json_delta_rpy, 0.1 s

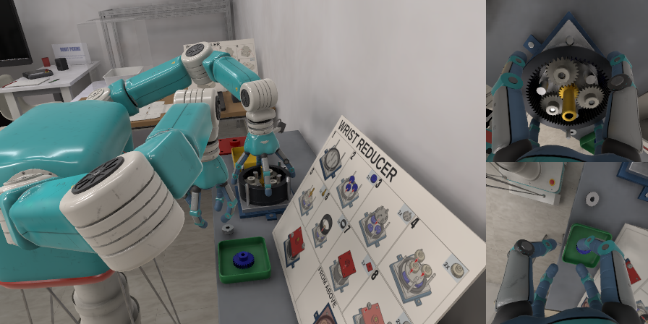R 340 -208 112, -1 1 -100, 86 -51 -1, 44, tips 0 -29 123, 29 0 123, 0 29 123, -28 0 123. L 476 0 66, 0 0 -100, 100 -1 0, 126, tips 0 74 122, 74 0 122, 0 -74 122, -74 0 122. Base. Camera 363 -820 510, 7 90 -43, 99 -11 -8

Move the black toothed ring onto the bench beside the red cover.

{"left": {"thumb": {"thumb_x": 0.0, "thumb_y": 3.3, "thumb_z": -1.7}, "index": {"index_x": -4.1, "index_y": 0.0, "index_z": 0.2}, "middle": {"middle_x": 0.0, "middle_y": 4.1, "middle_z": 0.2}, "ring": {"ring_x": -4.1, "ring_y": 0.0, "ring_z": -0.5}}}
